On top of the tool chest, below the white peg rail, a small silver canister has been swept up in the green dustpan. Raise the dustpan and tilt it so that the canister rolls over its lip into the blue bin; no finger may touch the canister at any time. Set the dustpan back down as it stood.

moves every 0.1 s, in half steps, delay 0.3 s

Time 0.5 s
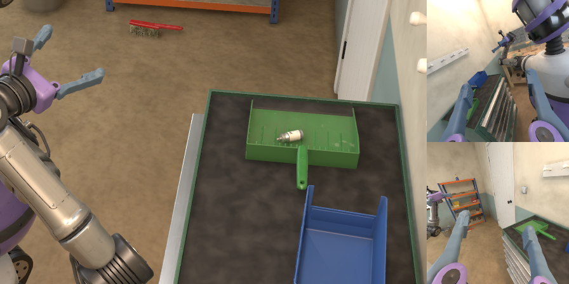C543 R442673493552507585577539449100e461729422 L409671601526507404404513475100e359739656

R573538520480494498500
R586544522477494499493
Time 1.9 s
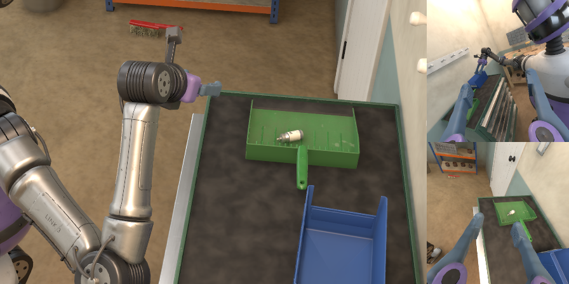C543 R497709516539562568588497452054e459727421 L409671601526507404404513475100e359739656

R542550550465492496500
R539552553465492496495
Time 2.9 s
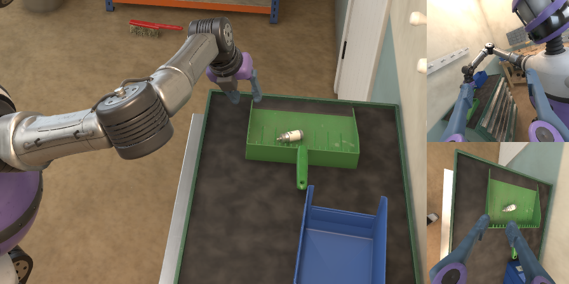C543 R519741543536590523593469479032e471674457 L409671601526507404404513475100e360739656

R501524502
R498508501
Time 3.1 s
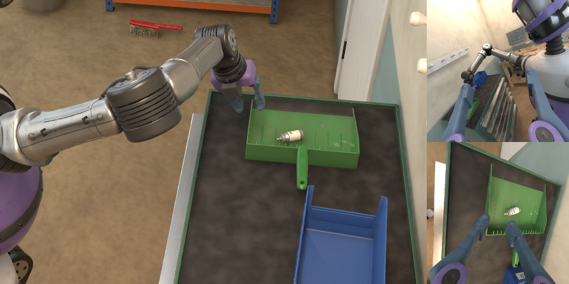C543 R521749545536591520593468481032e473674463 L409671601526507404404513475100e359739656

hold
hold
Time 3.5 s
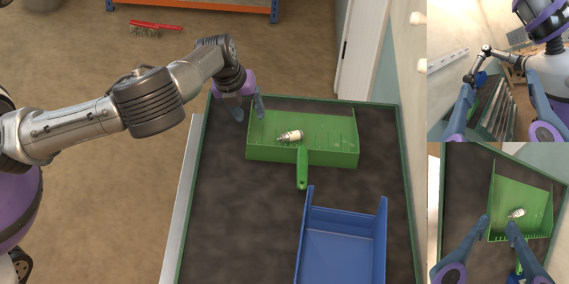C543 R521753545536591520592467481032e474675464 L409671601526507404404513475100e359739656

R500520500
R500534500
R498546501e512518507
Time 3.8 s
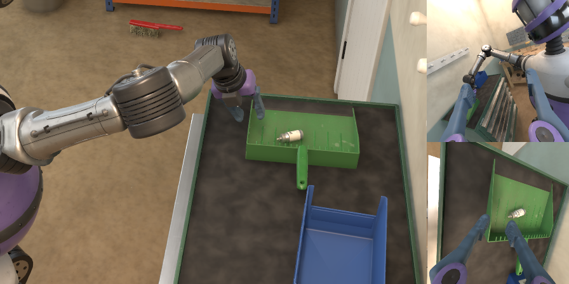C543 R521753545536591520592467481032e474675464 L409671601526507404404513475100e360739656

R500544500
R500536500
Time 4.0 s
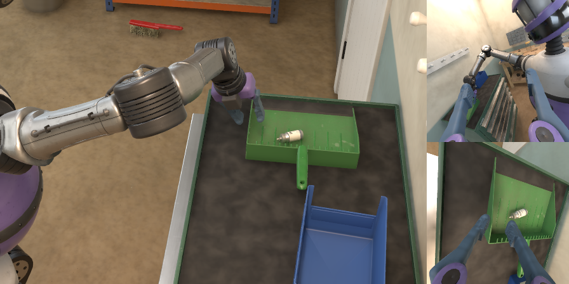C543 R521757545536591520592467481032e475676465 L409671601526507404404513475100e360739656

R500526500
R500520500
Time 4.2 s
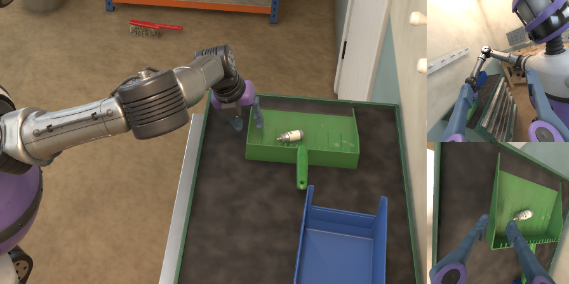C543 R521762545536591520593467481032e476678465 L409671601526507404404513475100e360739656

R500512500
hold
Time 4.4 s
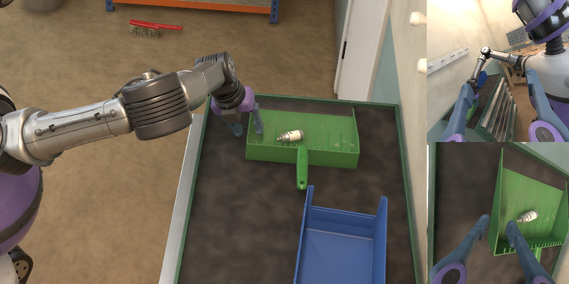C543 R521765545536591520592467481032e477679466 L409671601526507404404513475100e360739656

hold
R500498500500500500468
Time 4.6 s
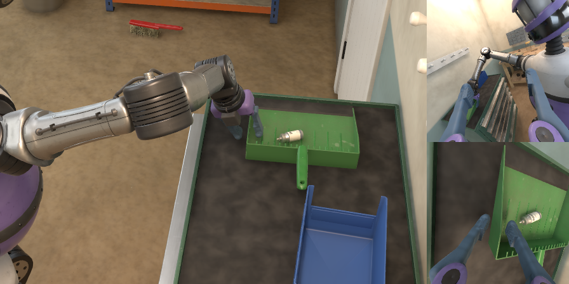C543 R521767545536591520592467481032e477680467 L409671601526507404404513475100e360739656

hold
R500500500
hold
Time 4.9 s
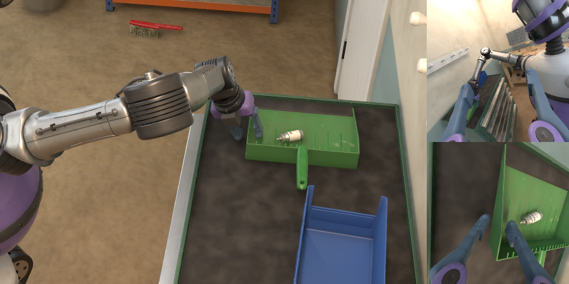C543 R520767545536591520592467481032e477679467 L409671601526507404404513475100e360739656

hold
hold
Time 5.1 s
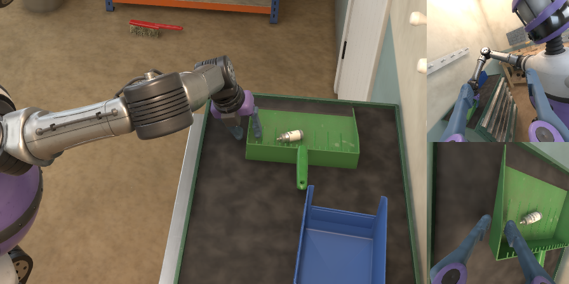C543 R521766545536591520592467481006e477679467 L409671601526507404404513475100e360739656

hold
hold
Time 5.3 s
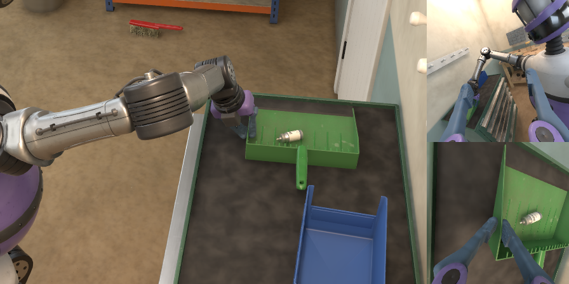C543 R520766545536591520593467481003e477680467 L409671601526507404404513475100e360739656

R500490500
R502474499
R501448498
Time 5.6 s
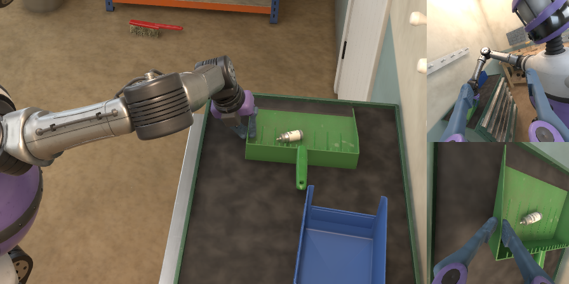C543 R520766545536591520593468481003e477680467 L409671601526507404404513475100e360739656

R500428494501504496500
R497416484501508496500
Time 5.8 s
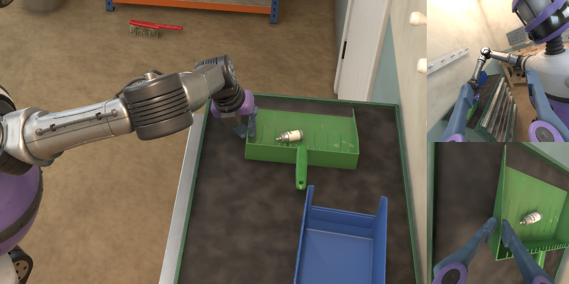C543 R521764545535591520593468481003e477679466 L409671601526507404404513475100e360739656

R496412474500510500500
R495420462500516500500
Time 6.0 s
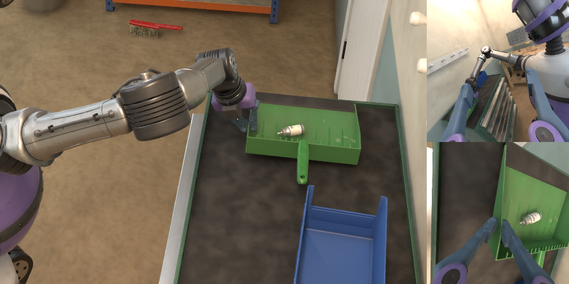C543 R521757544537591520592467480007e475676464 L409671601526507404404513475100e360739656

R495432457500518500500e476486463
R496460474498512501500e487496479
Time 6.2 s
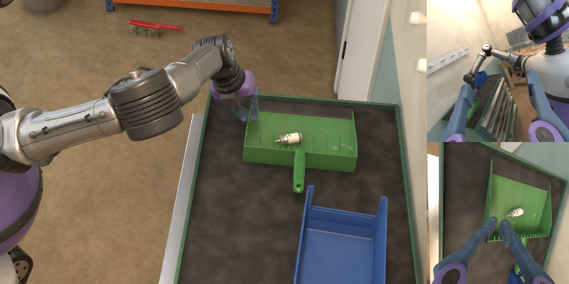C543 R520747542538591519591467476000e472674460 L409671601526507404404513475100e360739656

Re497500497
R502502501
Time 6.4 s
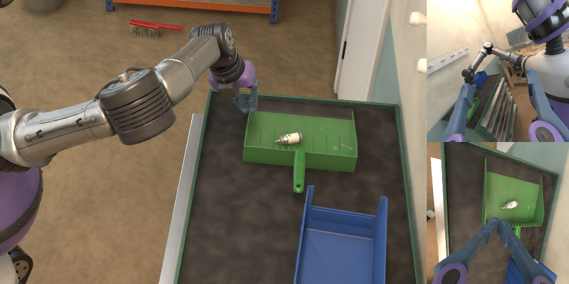C543 R520739537539591517589467470000e469672455 L409671601526507404404513475100e360739656

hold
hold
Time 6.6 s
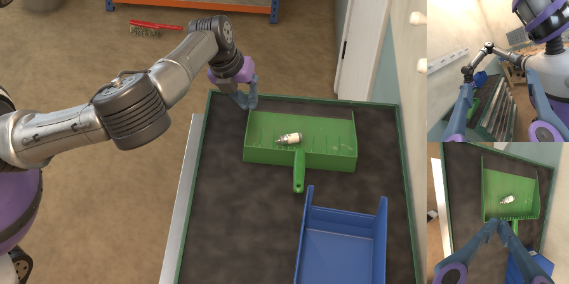C543 R519737536539591515589467468000e468672455 L409671601526507404404513475100e360739656

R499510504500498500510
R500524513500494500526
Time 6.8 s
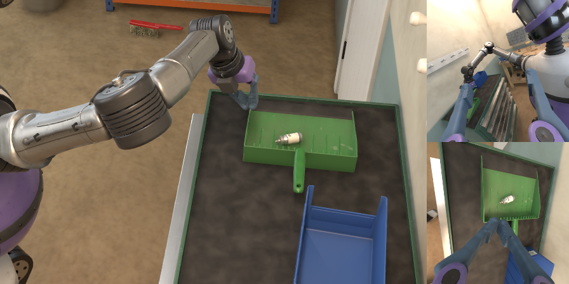C543 R520737536539591515589467468000e468672455 L409671601526507404404513475100e360739656

R499546525500488500500
R500566534500484500531
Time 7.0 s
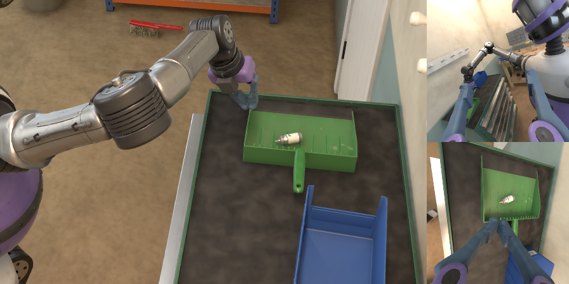C543 R520738536539591515589467469000e469672455 L409671601526507404404513475100e360739656

R500578527500486500500
R499580517502492499500
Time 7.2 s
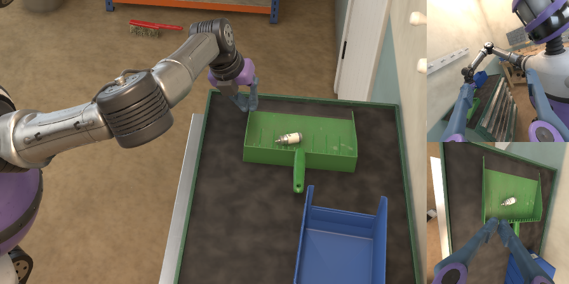C543 R519743539538591517590467473021e470673457 L409671601526507404404513475100e360739656

R498570509502496499500
R499556502
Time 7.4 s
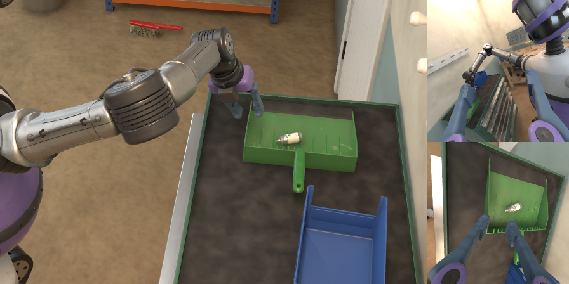C543 R520751542537591519592467478032e473675461 L409671601526507404404513475100e360739656

R500542500
R500530500
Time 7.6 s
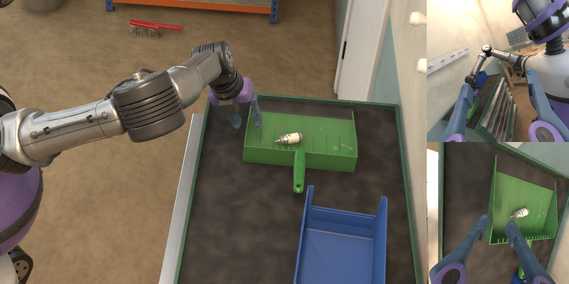C543 R519760543537591520592467479032e475677463 L409671601526507404404513475100e360739656

R500516500
hold
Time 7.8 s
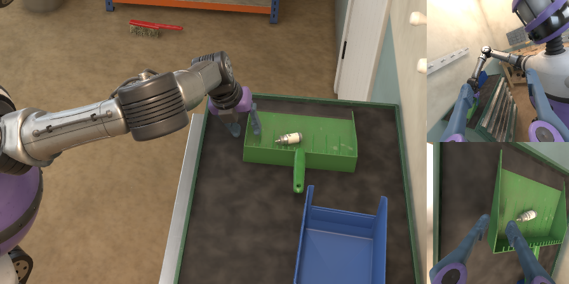C543 R519764543537591520592467479032e476678465 L409671601526507404404513475100e360739656

hold
R500498500500500500468
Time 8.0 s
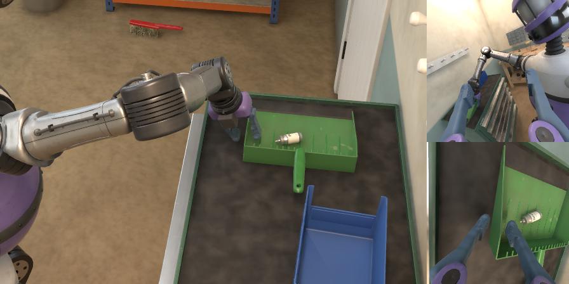C543 R519767543537591520592467479032e476679465 L409671601526507404404513475100e360739656

Re503506495
hold
hold
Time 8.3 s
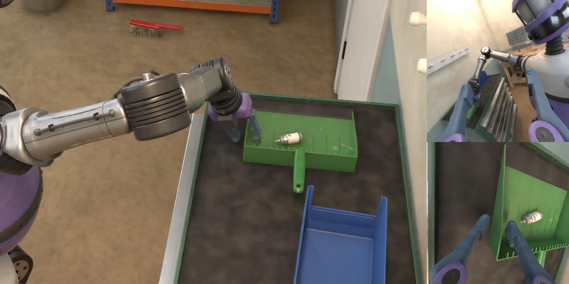C543 R519767543537591520592467479032e476679465 L409671601526507404404513475100e360739656

hold
hold
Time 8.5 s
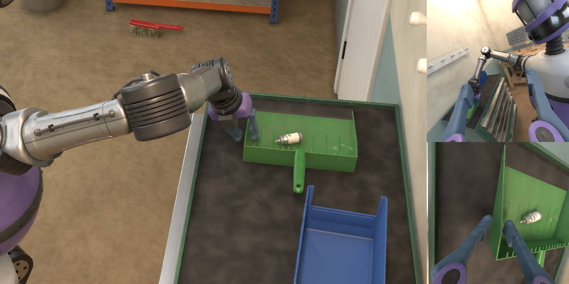C543 R519766543537591520592467479003e477679465 L409671601526507404404513475100e360739656

hold
hold
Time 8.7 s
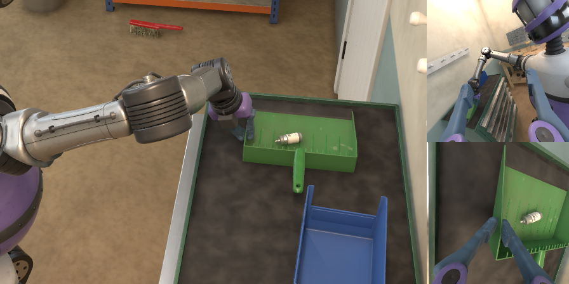C543 R519766543537591520592467479003e477680465 L409671601526507404404513475100e360739656

R499490498
R501474498
R501448498499502498500
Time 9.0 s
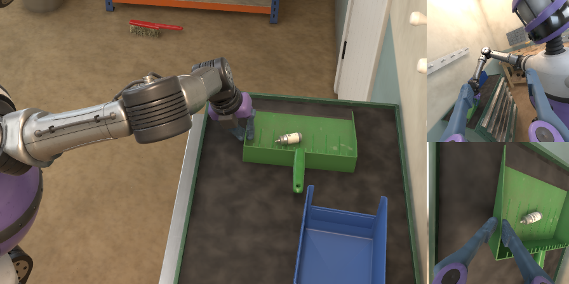C543 R519766543536591520592468479003e477680465 L409671601526507404404513475100e360739656

R500424494501504496500
R499412484501508496500
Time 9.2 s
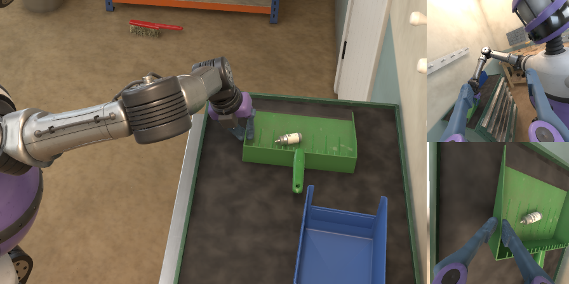C543 R519764543536591520592468479003e476679464 L409671601526507404404513475100e360739656

R498410473499514498500
R497414463499522498500
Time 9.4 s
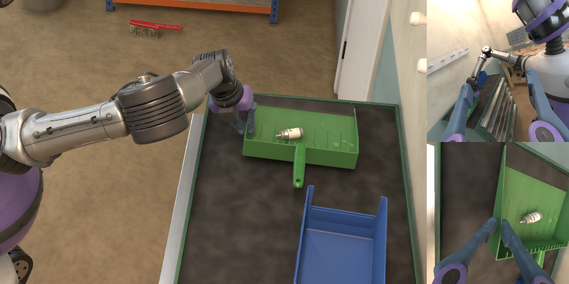C543 R519756542537591519592468477003e474676461 L409671601526507404404513475100e360739656

R497424455499526498500
R496436453499524498500
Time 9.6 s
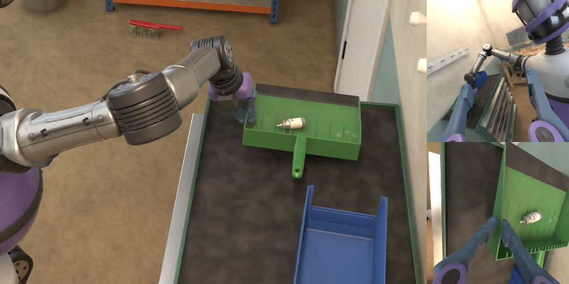C543 R519747539538591517591468473003e471673458 L409671601526507404404513475100e360739656

R499450461499520498500e482494474
R498466473499514496500
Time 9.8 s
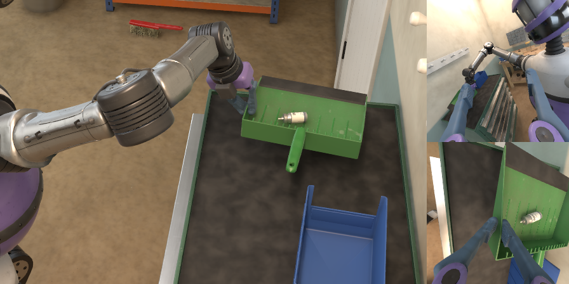C543 R519738535539591514588468464003e468671454 L409671601526507404404513475100e360739656

R500480485499508496500
R500490494499504498500
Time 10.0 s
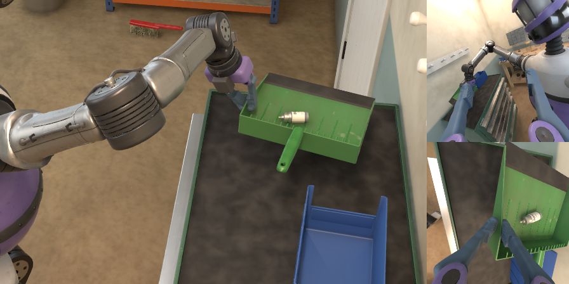C543 R518732530540591511584468457003e465670451 L409671601526507404404513475100e360739656

hold
hold
